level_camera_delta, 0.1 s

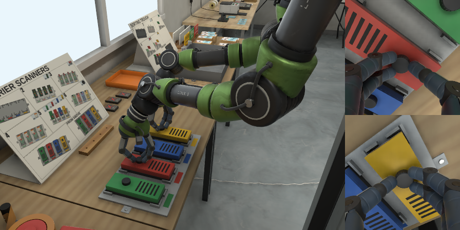R -44 567 867, 4 100 1, 71 -4 70, 15, tips 0 -16 145, 12 16 146, -12 16 147. L -106 567 686, 5 100 -1, -98 4 -20, 15, tips 0 16 145, 12 -16 147, -12 -15 146. Base. Camera 623, 0 52 86, 100 0 0

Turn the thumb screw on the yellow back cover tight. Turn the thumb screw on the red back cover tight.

R500500501500546502486t500509497i500493498m500492497 L501501501501545502486t500490496i500509497m500508497 B500500500
